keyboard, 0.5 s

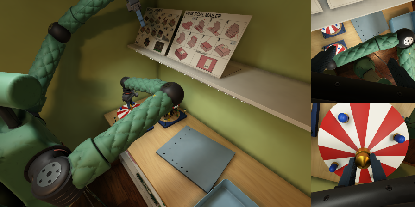R -230 739 1025, 0 100 1, -38 0 -93, 29. L -70 138 924, 33 94 -12, 6 -15 -99, 110. Base. Camera 968, -2 58 82, 100 4 0

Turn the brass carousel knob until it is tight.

R> q17 z10
